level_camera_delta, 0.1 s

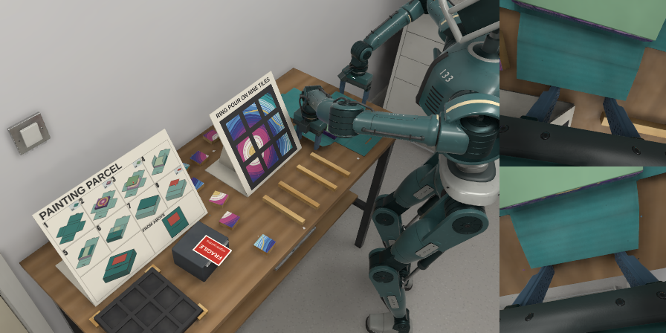R 408 1107 1475, 0 100 -1, -76 1 64, 90. L 207 1105 1217, 1 100 4, 77 1 -64, 65. Base. Camera 1129, 0 71 70, 100 0 0

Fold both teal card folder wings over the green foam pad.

R498499498499500501500 L502499502501500499499 B500500500
